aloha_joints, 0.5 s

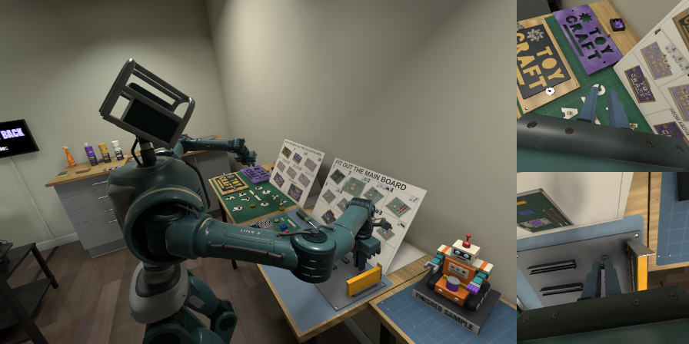R joints 78 37 -90 69 -96 80 29, 562 -254 46, 0 0 -100, 7 -100 0, 8. L joints 116 79 -123 105 -129 74 84, 489 531 187, 42 52 -75, 77 -64 -1, 18. Torso joints 437. Base. Camera 110 -732 643, 29 89 -36, 92 -36 -13
[2.025, 1.378, -2.147, 1.838, -2.258, 1.295, 1.474, 0.16, 1.365, 0.643, -1.574, 1.211, -1.678, 1.393, 0.510, 0.07, 0.437, 0.000, 0.000, 0.000]

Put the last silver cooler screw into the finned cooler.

[2.024, 1.378, -2.147, 1.837, -2.258, 1.294, 1.474, 0.16, 1.407, 0.639, -1.576, 1.389, -1.681, 1.444, 0.335, 0.00, 0.437, 0.000, 0.000, 0.000]
